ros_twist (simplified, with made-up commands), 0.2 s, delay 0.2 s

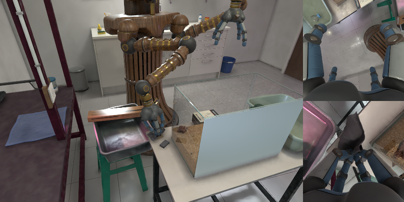R 645 -380 726, 30 14 -94, 93 -27 25, 1, tips 0 -12 179, 12 3 179, 0 9 180, -9 -1 182. L 607 184 1170, 0 0 -100, 0 -100 0, 195, tips 0 110 179, 110 0 179, 0 -110 179, -110 0 179. Camera 1320 -870 1450, -71 47 -52, 56 83 -1

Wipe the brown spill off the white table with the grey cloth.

right_twist: {linear: {x: 0.005, y: 0.077, z: -0.007}, angular: {x: 0.00, y: 0.00, z: 0.00}}
right_gripper: {position: 0.000}
right_thumb: {thumb_x: 0.000, thumb_y: -0.029, thumb_z: 0.024}
right_index: {index_x: 0.039, index_y: 0.000, index_z: 0.039}
right_middle: {middle_x: 0.000, middle_y: 0.039, middle_z: 0.040}
right_ring: {ring_x: -0.039, ring_y: 0.000, ring_z: 0.040}
left_twist: {linear: {x: 0.000, y: 0.000, z: 0.000}, angular: {x: 0.00, y: 0.00, z: 0.00}}
left_gripper: {position: 0.195}
left_thumb: {thumb_x: 0.000, thumb_y: 0.000, thumb_z: 0.000}
left_index: {index_x: 0.000, index_y: 0.000, index_z: 0.000}
left_middle: {middle_x: 0.000, middle_y: 0.000, middle_z: 0.000}
left_ring: {ring_x: 0.000, ring_y: 0.000, ring_z: 0.000}
